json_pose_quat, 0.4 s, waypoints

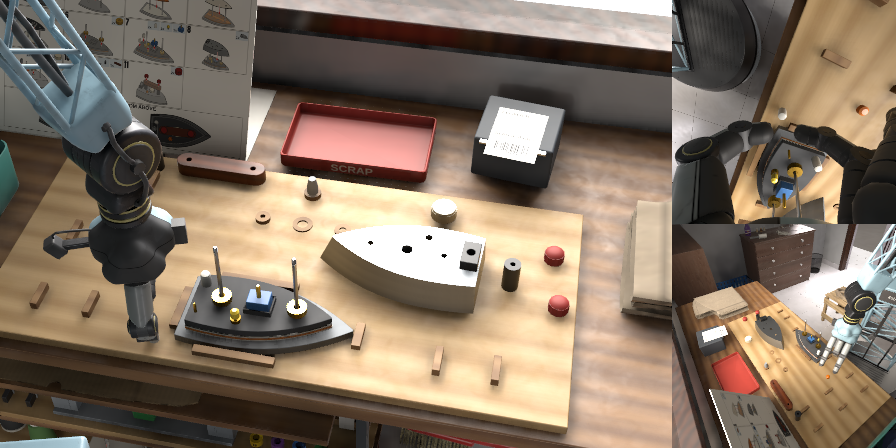R 483 -138 72, 0 0 -100, 100 5 0, 24, tips 0 -25 158, 30 124 157, 0 22 161, -30 124 157. Base. Camera -401 -324 1088, 71 -5 -71, -8 -100 -2
{"arm": {"position": [0.483, -0.138, 0.072], "rotation": [0.002, 0.688, 0.725, 0.000], "gripper": 0.024, "thumb": [0.000, -0.025, 0.158], "index": [0.030, 0.124, 0.157], "middle": [0.000, 0.022, 0.161], "ring": [-0.030, 0.124, 0.157]}, "base": [0.000, 0.000, 0.000]}

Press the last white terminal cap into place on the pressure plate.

{"arm": {"position": [0.483, -0.138, 0.035], "rotation": [0.002, 0.685, 0.728, 0.000], "index": [0.030, 0.124, 0.158], "middle": [0.000, 0.023, 0.161], "ring": [-0.030, 0.125, 0.156]}}
